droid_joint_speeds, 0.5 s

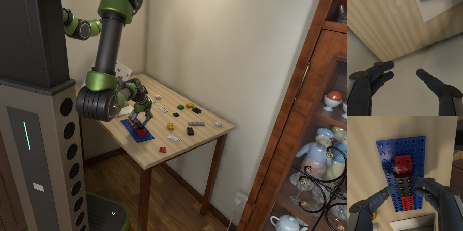R joints -7 -39 123 -28 -54 -117, 279 -221 51, 8 15 -99, -74 67 4, 37, tips 0 -27 145, 12 27 146, -12 27 146. L joints -7 49 56 -38 -103 -63, 782 206 280, 37 1 -93, -35 93 -13, 44, tips 0 31 145, 12 -30 147, -12 -30 147. Torso joints 703. Base. Camera -706 -623 698, 85 20 -48, 28 -95 11

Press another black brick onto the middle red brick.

[0.10, 0.37, 0.01, 0.14, -0.30, -0.39, 0.66, 0.000, -0.005, 0.002, 0.000, 0.003, 0.001, 0.000, 0.003, 0.002, 0.00, 0.01, -0.01, 0.00, 0.00, 0.00, 0.65, 0.000, 0.000, 0.000, 0.000, 0.000, 0.000, 0.000, 0.000, 0.000, 0.000, 0.000, 0.000, 0.000]
